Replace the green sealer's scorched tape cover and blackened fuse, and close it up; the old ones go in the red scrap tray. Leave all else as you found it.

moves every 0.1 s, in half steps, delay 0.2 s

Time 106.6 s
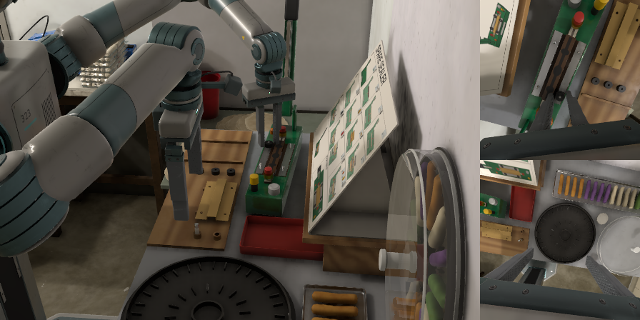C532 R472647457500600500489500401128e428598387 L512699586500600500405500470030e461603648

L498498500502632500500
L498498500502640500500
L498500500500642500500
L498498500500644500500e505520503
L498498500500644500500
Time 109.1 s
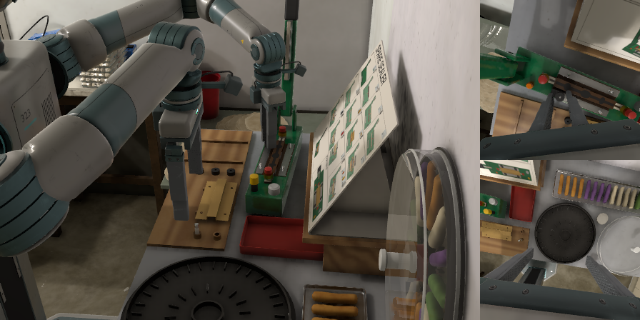C532 R472647457500600500489500401128e428598387 L512699586500600500510500401030e461618653

L498498499500618500500
L498498499500576500500
hold
hold
hold
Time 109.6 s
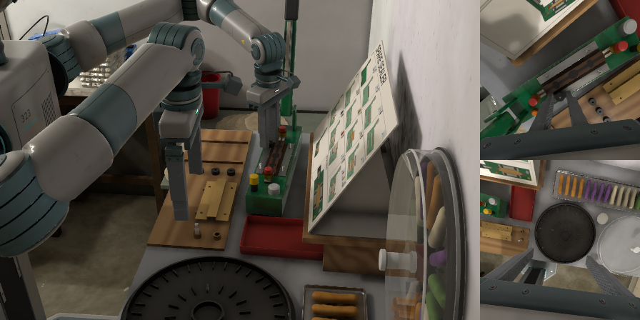C532 R472647457500600500489500401128e428598387 L512699586500600500434500425030e461619653

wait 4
L498498499
hold
hold
L498498500500500500479
hold
hold
hold
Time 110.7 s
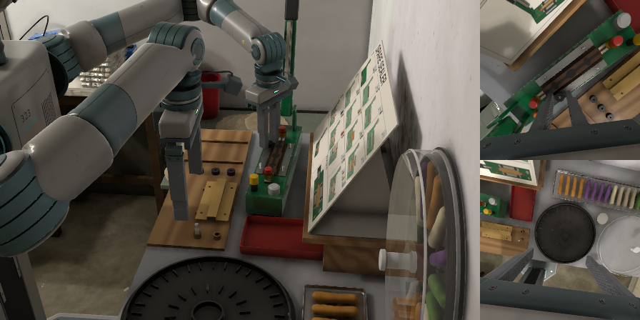C532 R472647457500600500489500401128e428598387 L513699586500600500433500426022e461619653

L496498499500476500500
L496498499500432500500
L496498499500392500500e503492495
L496498499500368500500
L496498499500358500500
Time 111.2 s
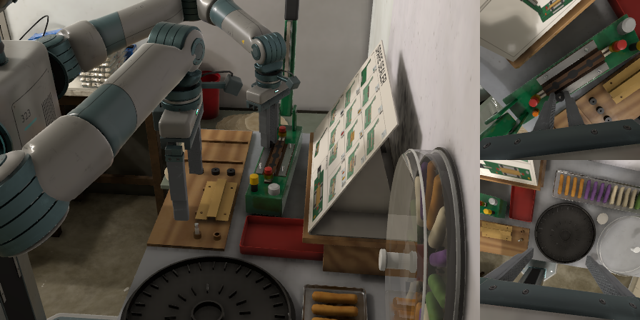C532 R472647457500600500489500401128e428598387 L513699586500600500449500414021e461619653

L496498499500356500500e502488493
L496498499500356500500
L496498499500356500500
L496498499500356500500
L495498497500356500500e506490490
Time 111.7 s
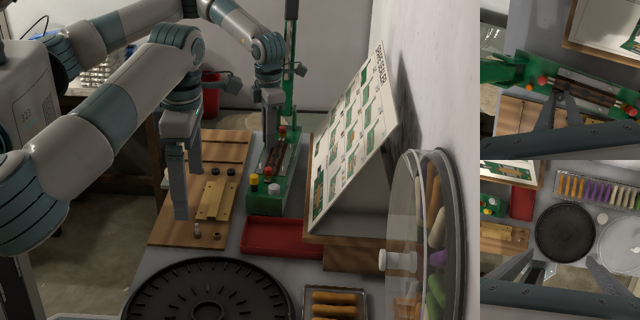C532 R472647457500600500489500401128e428598387 L513699586500600500545500411021e461616653

L495498497500356500500
L495498497500356500500
L497498497500354500500e504486491
L497498497500354500500
L497498497500354500500
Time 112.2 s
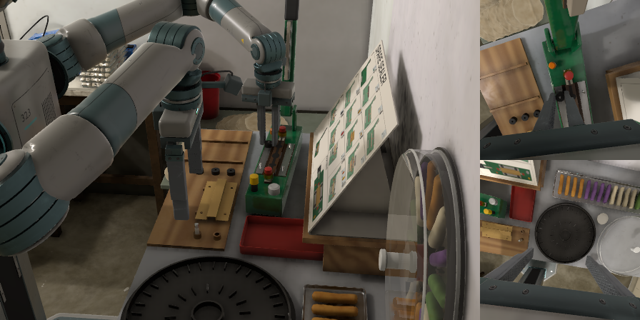C532 R472647457500600500489500401128e428598387 L512699586500600500600500492021e461614652

L497498497500356500500e504488491
L497498497500356498500
L498498499500356498500
L500498498500356498500e504488491
L500498498500356498500
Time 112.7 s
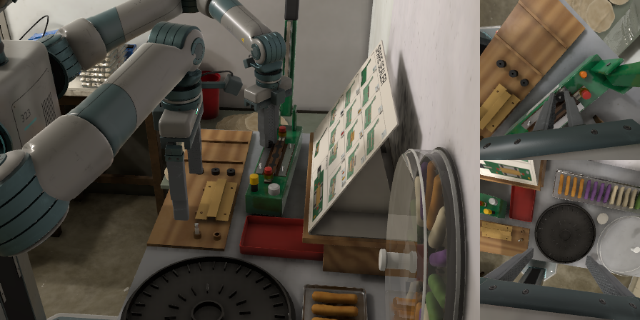C532 R472647457500600500489500401128e428598387 L512698586500600500558500581021e461612651

L500498498500356498500
L500498498500356498500e503484489
L500498498500356498500
L500498498500356500500
L498498500500356500500e503482489
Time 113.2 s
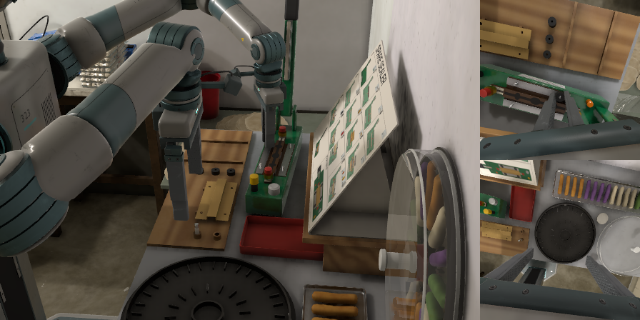C532 R472647457500600500489500401128e428598387 L512698586500600500460500592021e461608650

L498498500500356500500
L498498500500356500500
L498498500500356500500
L498498500500382500500e503484487
L498498500500426500500
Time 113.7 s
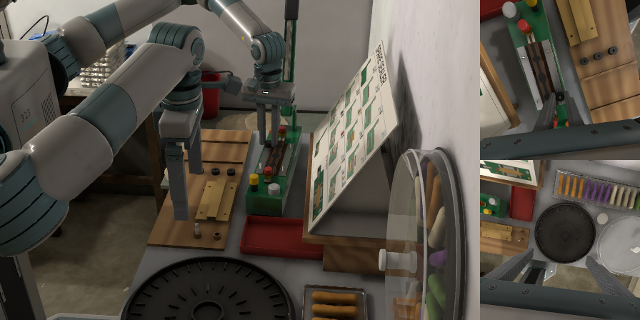C532 R472647457500600500489500401128e428598387 L512698586500600500401500513021e461605649

hold
hold
hold
hold
L496498501500498500510
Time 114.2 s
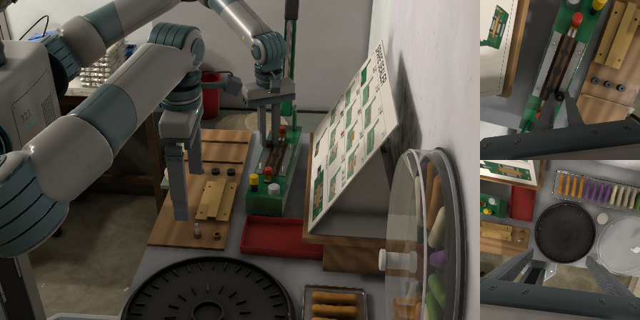C532 R472647457500600500489500401128e428598387 L512698586500600500404500471021e461603648

L496498501500498500509
hold
hold
L500498500500508500500
L500498498500546500500
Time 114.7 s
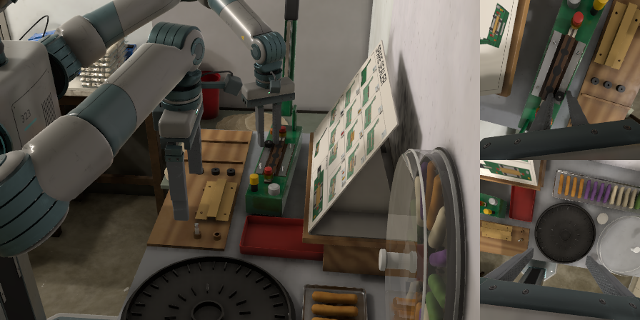C532 R472647457500600500489500401128e428598387 L512698586500600500405500470030e460603648

L498500499500590500500
L498500500500624500500
L496500501500638500500e503518505
L498498500500642498500
L498498500500644498500
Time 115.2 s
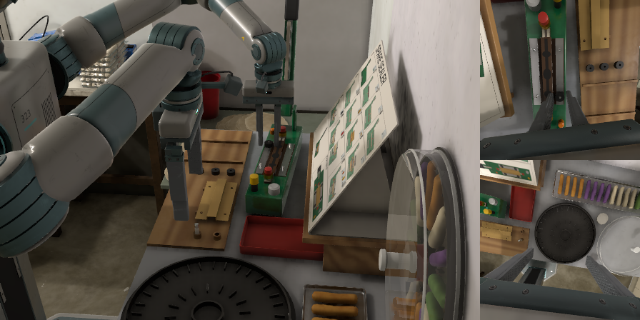C532 R472647457500600500489500401128e428598387 L512699586499600500404500529030e461606649

L498498500500644500500
L498498500500642500500e504516501
L498498500500642500500
L498498500500642500500
L498498499500644500500
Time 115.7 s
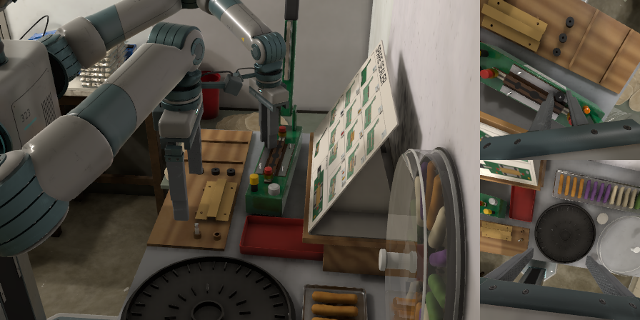C532 R472647457500600500489500401128e428598387 L512698586500600500475500597030e461609650

L498498499500644500500e504512499
L498498500500644500500
L498498500500644500500
L498498500500642500500
L498498500500642500500e502512501
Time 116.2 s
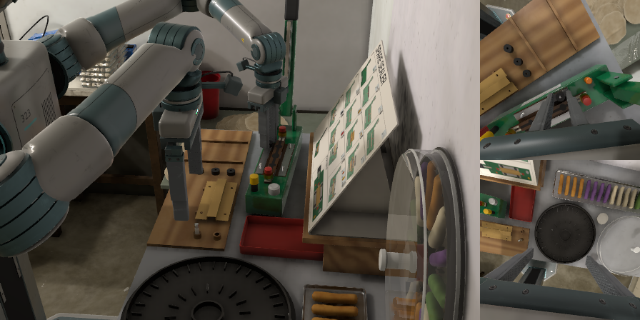C532 R472647457500600500489500401128e428598387 L512698586500600500570500571030e461612651

L498498500500642500500
L498498499500644500500
L498498499500644500500e504512499
L498498500500644500500
L498498500500644500500
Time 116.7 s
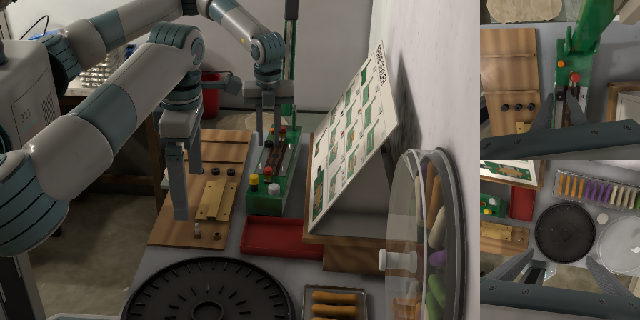C532 R472647457500600500489500401128e428598387 L512699586500600500597500477030e461615652

L498500500500642500500e505512497
L498500500500642500500
L498498500500642500500
L498498500502644500500e503506497
L498498499502644500500
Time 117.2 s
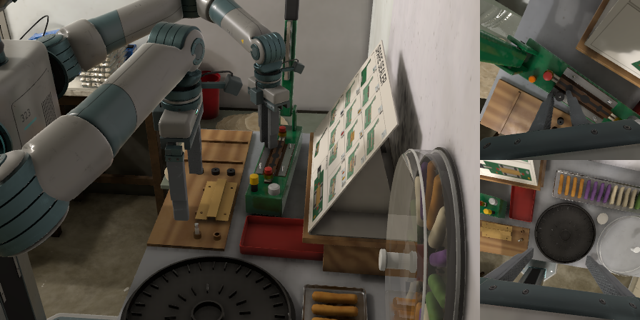C532 R472647457500600500489500401128e428598387 L512699586500600500531500405030e461617653

L498498499502644500500
L498498499500636500500
L498498500500598500500
hold
L498496500500520500500
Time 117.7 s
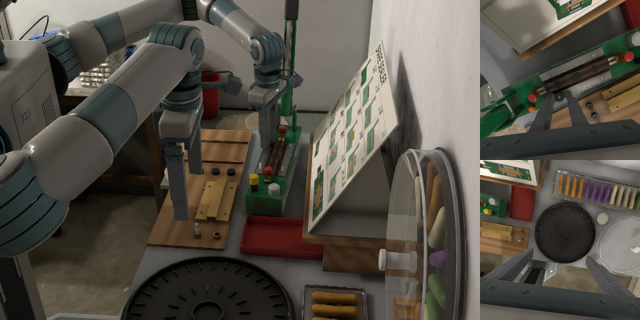C532 R472647457500600500489500401128e428598387 L512699586500600500440500420030e461619653

L498498500
hold
hold
hold
L498498499500500500479
hold
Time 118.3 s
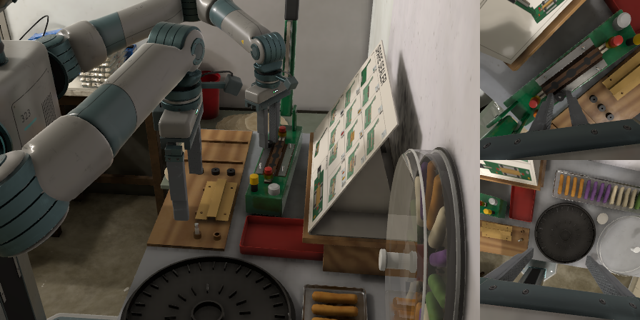C532 R472647457500600500489500401128e428598387 L512699586500600500433500426030e461620653

hold
hold
L498498499500474500500e503492495
L498498499500432500500
L498498499500390500500
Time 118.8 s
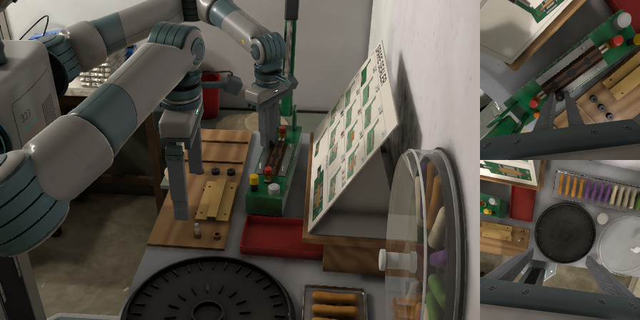C532 R472647457500600500489500401128e428598387 L512699586500600500435500424021e461619653

L498498499500368500500e504494493
L498498499500360500500
L498498499500358500500e502488493
L498498499500356500500
L498498499500356500500
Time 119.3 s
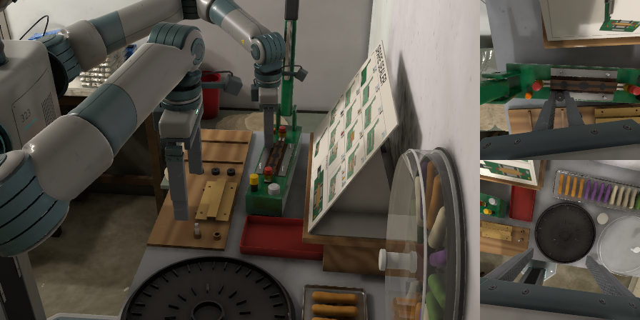C532 R472647457500600500489500401128e428598387 L512699586500600500517500401021e461617653

L498498499500356500500e503492495
L498498499500356500500
L498498499500358500500
L498498499500358498500e502488493
L498498499500358500500
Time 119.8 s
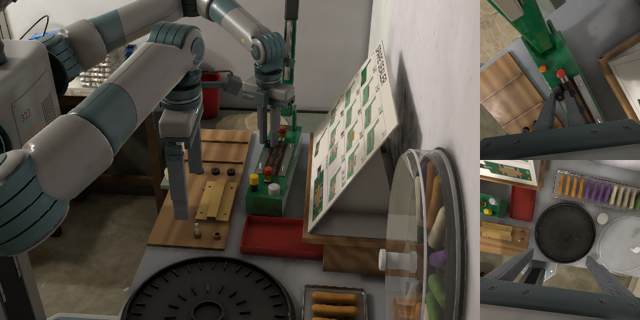C532 R472647457500600500489500401128e428598387 L512698586500600500593500463021e461615652

L498498499500356500500
L498498499500356498500e502488493
L498498499500356498500
L498498499500356498500
L498498499500356498500e502484491
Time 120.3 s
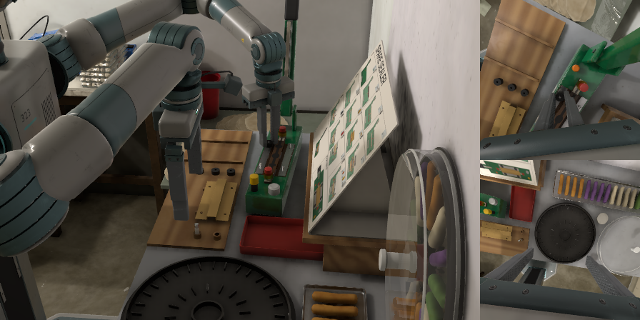C532 R472647457500600500489500401128e428598387 L512698586500600500580500561021e461613651

L498498499500356498500
L498498499500356500500
L498498499500358500500
L498500499500358500500e504488491
L498500499500356500500
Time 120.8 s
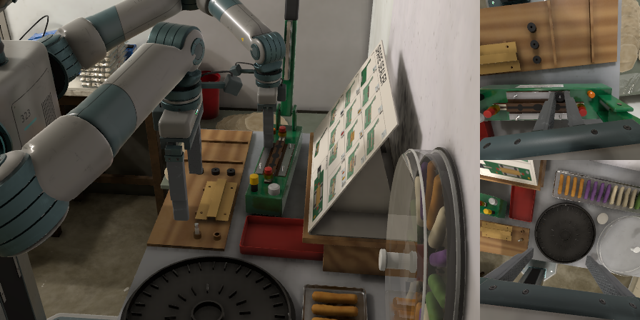C532 R472647457500600500489500401128e428598387 L512698586500600500489500599021e461610651

L498500499500356500500
L498500499500356500500e503484489
L498500499500356500500
L498500499500356498500
L498500499500356498500e501482489
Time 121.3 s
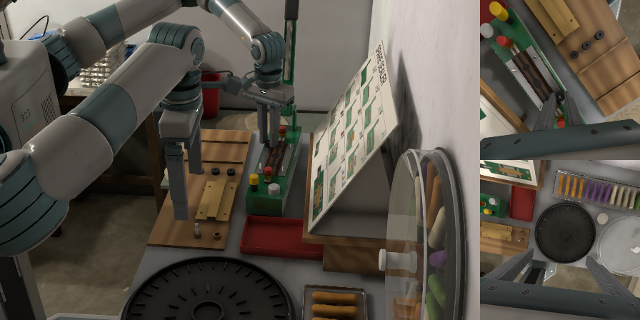C532 R472647457500600500489500401128e428598387 L512698586500600500409500542021e461606649

L498500500500382498500
L498500499500426498500
hold
hold
hold
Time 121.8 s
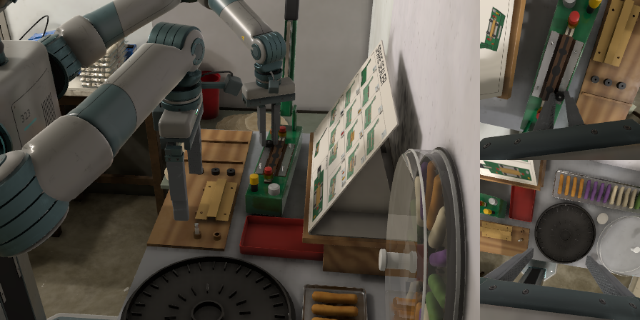C532 R472647457500600500489500401128e428598387 L512698586500600500404500471021e461604648

L498500499500500500500
hold
hold
L498500499500500500510
L498500499500500500509
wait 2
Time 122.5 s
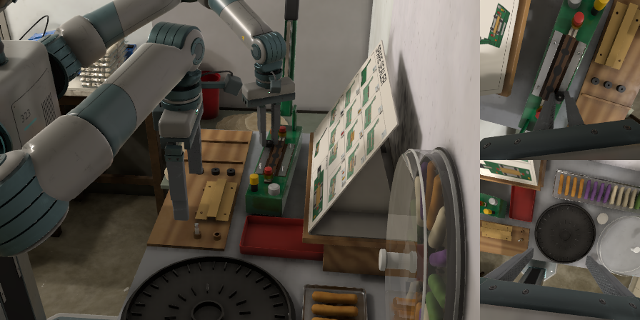C532 R472647457500600500489500401128e428598387 L512699586500600500405500469031e461604648

L499498502500508498500
L499498502500546498500
L498498500500590500500
L498498500500624500500e506518500
L498498500500638500500
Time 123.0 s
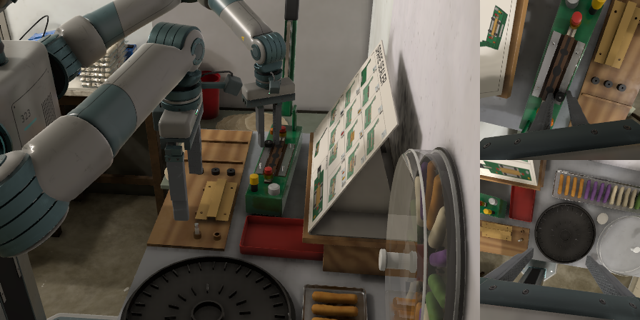C532 R472647457500600500489500401128e428598387 L512699586500600500402500482030e461605649

L498498500500642500500
L498498500500644500500e504516501
L498498500500644500500
L498498499500644500500
L498498499500644500500
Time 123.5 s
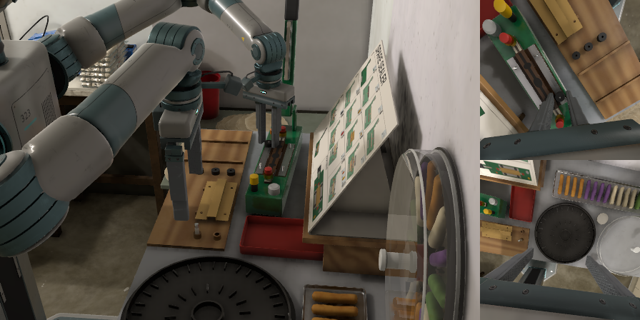C532 R472647457500600500489500401128e428598387 L512699586500600500430500572030e461608650

L498498500500644500500e504516501
L498498500500644500500
L498498500500644500500
L496498499500644500500e502514501
L498500500500644500500
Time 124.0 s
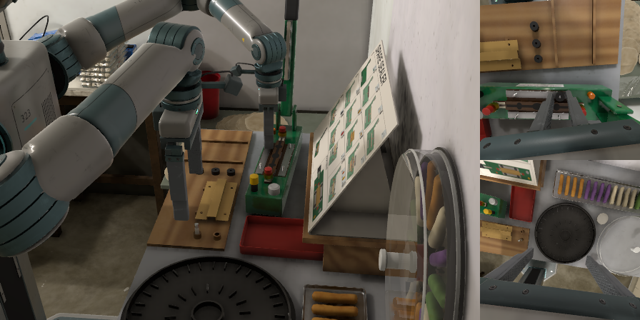C532 R472647457500600500489500401128e428598387 L513698586500600500526500597030e461611651

L498498500500644500500
L498498500500642500500e502512501
L498498500500642500500
L498498500500644500500
L498498500500644500500e504512499
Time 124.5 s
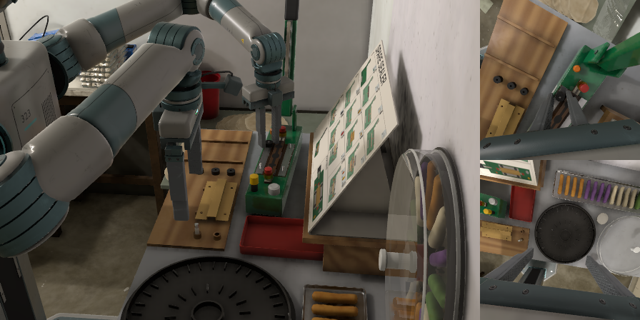C532 R472647457500600500489500401128e428598387 L512699586500600500596500528030e461614652

L498498499500644500500
L498498499500644500500
L498498499500644500500e505512497
L498498500500644500500
L498498500502642500500
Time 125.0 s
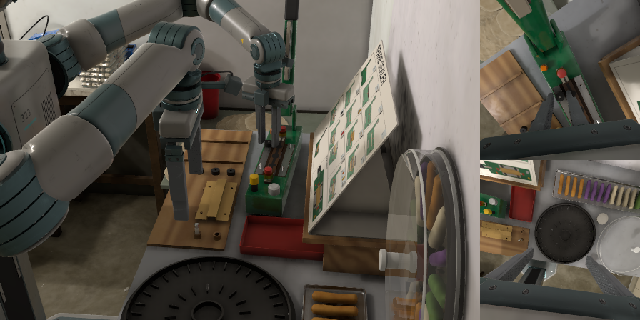C532 R472647457500600500489500401128e428598387 L512699586500600500573500432030e461617653

L498498500502642500500e503506497
L498498499502644500500
L498498500500644502500
L498498499500636502500
L498498500500598500500
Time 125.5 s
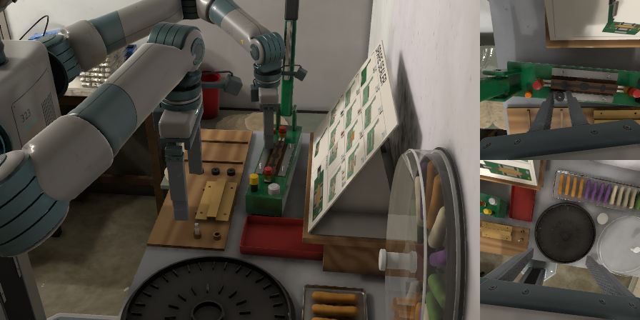C532 R472647457500600500489500401128e428598387 L512698586501600500479500402030e461618653

L498498500500554500500
hold
hold
hold
hold
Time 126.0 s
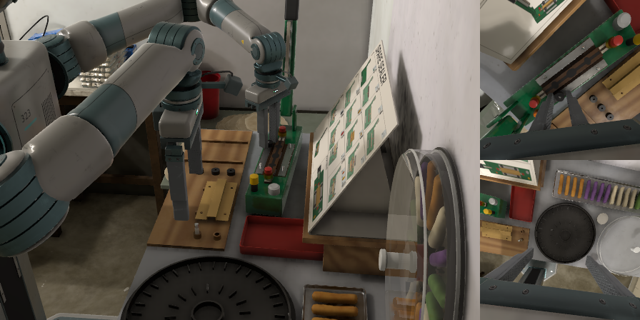C532 R472647457500600500489500401128e428598387 L512698586500600500432500427030e461620653

L498498500500500500479
hold
L498498499
Le503494495
L498498499500474498500
L498498499500430498500
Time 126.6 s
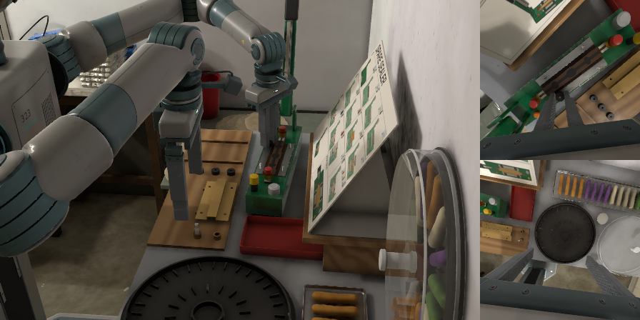C532 R472647457500600500489500401128e428598387 L512699586500600500432500427020e461620653

L498498499500390498500e503494495
L498498499500366500500
L498498499500358500500
L498498499500356500500e504492493
L498498499500356500500
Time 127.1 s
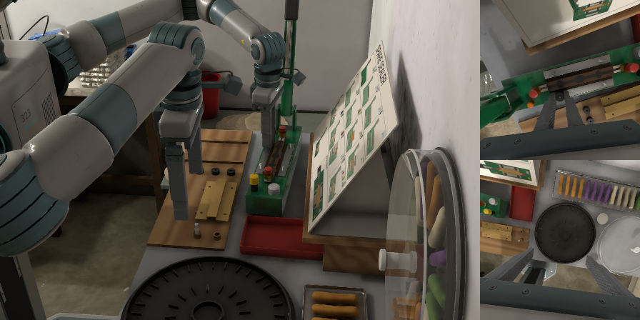C532 R472647457500600500489500401128e428598387 L512699586500600500486500401020e461618653

L498498499500356500500e502486493
L498498499500354500500
L498498499500354500500
L498498499500354500500e502488493
L498498499500354500500
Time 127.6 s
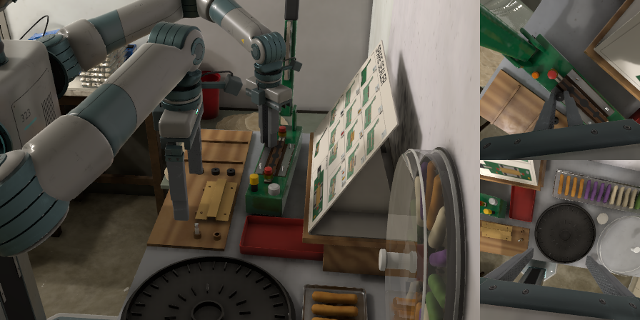C532 R472647457500600500489500401128e428598387 L512698586500600500578500438020e461616652

L498498499500354500500
L498498499500354500500
L498498499500356500500e504486491
L498498499500356500500
L498498499500356500500
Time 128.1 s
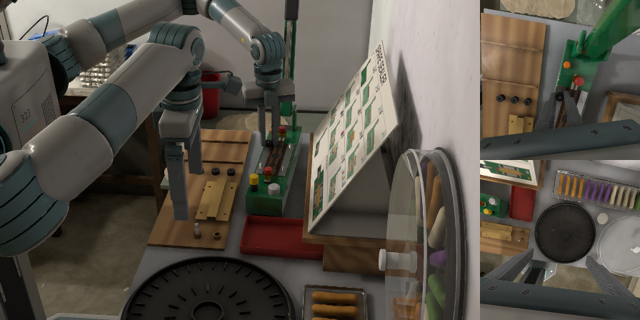C532 R472647457500600500489500401128e428598387 L512698586500600500593500536020e461613652

L498498499500354500500
L498496499500354500500e502488493
L498496499500354498500
L498496499500354498500e502482491
L498494499500354498500
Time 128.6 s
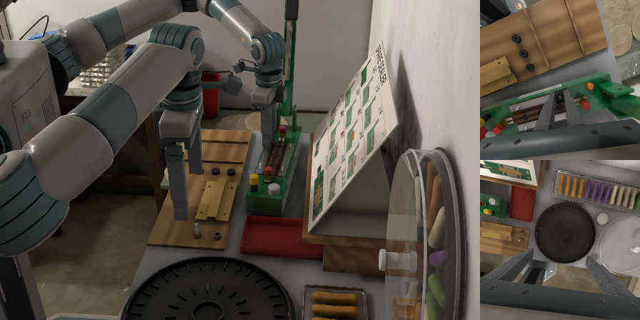C532 R472647457500600500489500401128e428598387 L512698586500600500516500599020e461611651

L498494499500380498500
L498494500500424500500
hold
hold
hold
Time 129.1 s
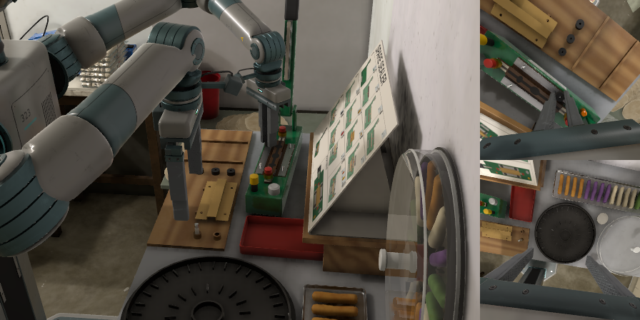C532 R472647457500600500489500401128e428598387 L512698586500600500438500578020e461608650

hold
L498486500
L493472498500502498500
L473460490500516498500e490478502
L443458479500532500500e485472506
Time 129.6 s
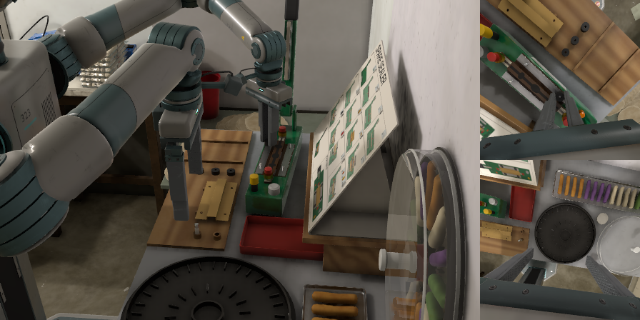C532 R472647457500600500489500401128e428598387 L512696586500600500436500577020e460608650

L409468467500544500500
L384482459500550502500
L371492456500552502500
L367498455500552502500
L364500454500550502500e499488496
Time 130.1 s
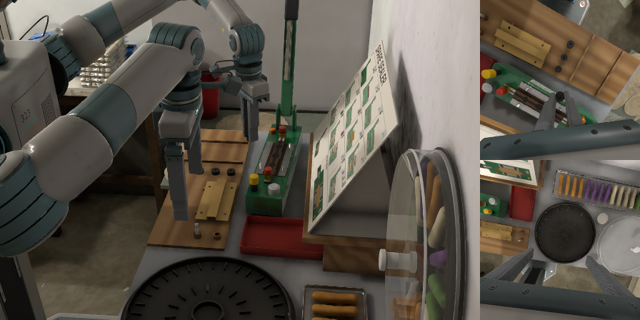C532 R472647457500600500489500401128e428598387 L495691579501600500461500592020e457603653

L364502452499550502500e505486486
L366510454499550502500
L375528455499552502500
L405564468500552502500
L439596478500552502500e547554465
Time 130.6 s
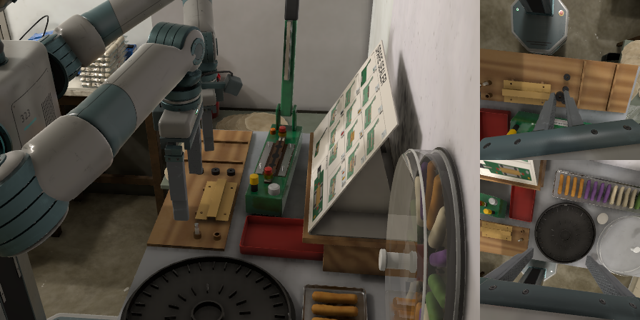C532 R472647457500600500489500401128e428598387 L468692570501600500496500600020e458601651

L471606491500550502500e542564477
L487596497498548500500e530560482
L494566500498534500500e518546491
L496540499
L498518500
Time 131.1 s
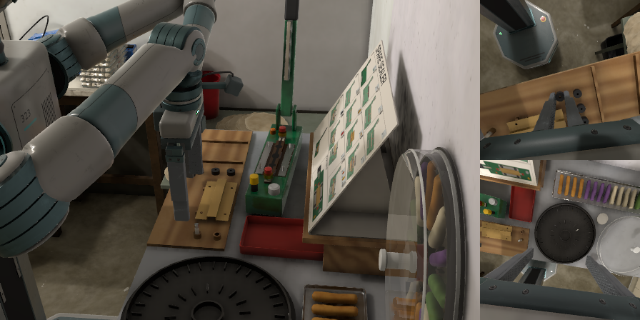C532 R473647457500600500489500401128e428598387 L461711567500600500530500595020e465612645

hold
hold
hold
L500500500500500498511
hold
hold
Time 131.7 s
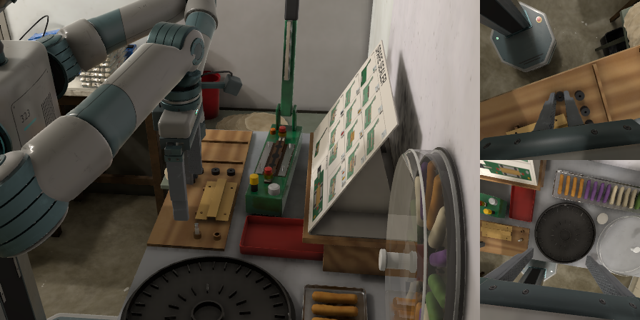C532 R472647457500600500489500401128e428598387 L460714567500600500533500594020e466614645

L498498500500500500500
L496480501500508500500
L498448500500524500500
L504414501500540500500
L515388500500548500500e468430510
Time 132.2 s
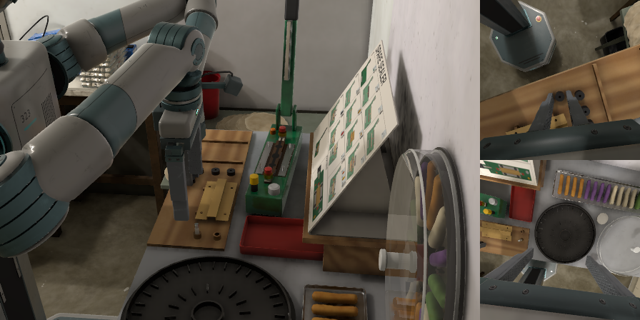C532 R472647457500600500489500401128e428598387 L461712567500600500535500594031e465612646

L542394502500550500500e468436512
L580422504502550500500
L611456507500550502500
L631480510500552502500
L637492511500552500500e517518485
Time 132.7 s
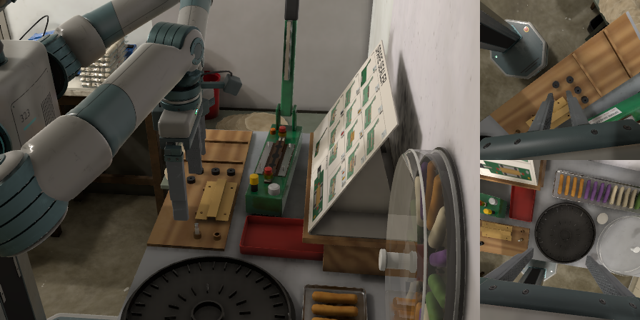C532 R472647457500600500489500401128e428598387 L469694567501600500564500577031e460602648

L637498511501552498500e523518478
L636498509501552498500e529518468
L636498509501552498500e534522462
L628504509500550498500e534524462
L612512509500550498500
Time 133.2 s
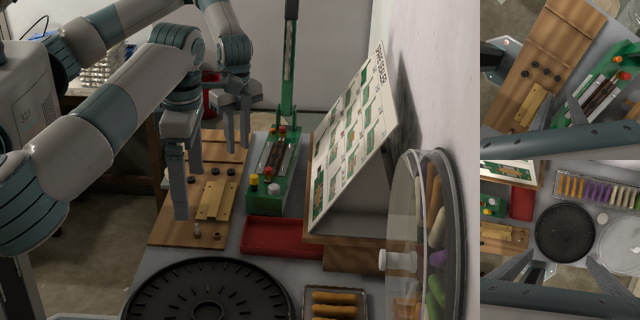C532 R472647457500600500489500401128e428598387 L498692569499600500588501548031e464606644

L580516506500554498500
L545512505501564498500
L517506502501570498500
L502500500500574498500
L498500500500560498500
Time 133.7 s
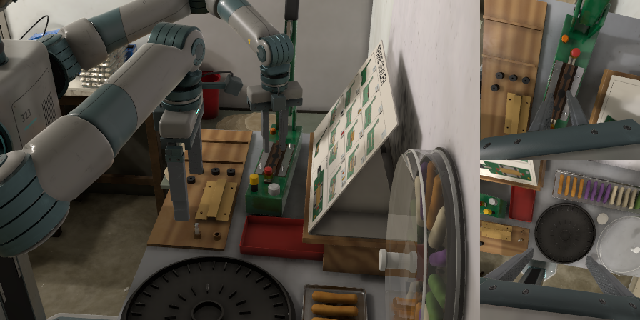C532 R473647457500600500489500401128e428598387 L516694571499600500599501511031e469610639

L498500500500538498500
hold
hold
hold
hold
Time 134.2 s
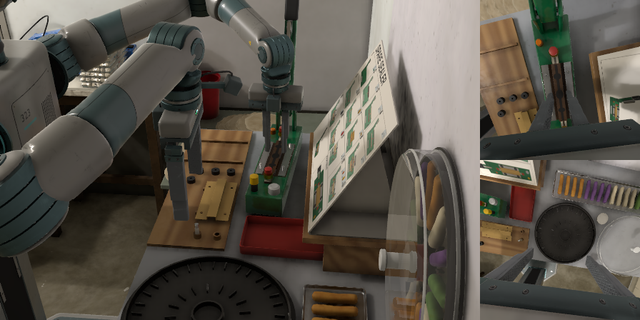C532 R472647457500600500489500401128e428598387 L517695571500600500598500478031e469612640

L498514500
L496528501e506508492
L496534501e508514492
L498526500
hold
hold
